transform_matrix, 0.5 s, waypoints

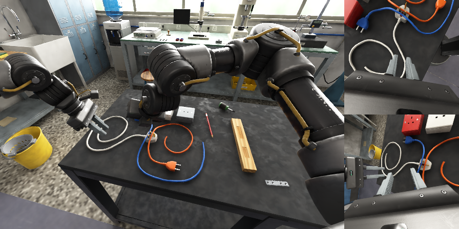R 539 13 160, 55 35 -76, 1 -91 -41, 48. L 580 156 97, -6 -45 -89, -98 17 -2, 22. Base. Head -13 40. Camera 133 -19 513, 74 -17 -65, -23 -97 0
right matrix: 0.834 0.012 0.551 0.539 -0.217 -0.913 0.347 0.013 0.507 -0.409 -0.759 0.160; gripper: 0.048
left matrix: -0.163 -0.985 -0.060 0.580 -0.876 0.172 -0.450 0.156 0.454 -0.021 -0.891 0.097; gripper: 0.022
base: 0.000 0.000 0.000
head: -0.230 0.704

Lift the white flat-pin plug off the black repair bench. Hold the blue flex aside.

right matrix: 0.796 -0.421 0.434 0.499 -0.472 -0.881 0.011 0.002 0.378 -0.214 -0.901 0.089
left matrix: -0.422 -0.888 -0.185 0.605 -0.813 0.461 -0.357 0.039 0.402 0.000 -0.916 0.087
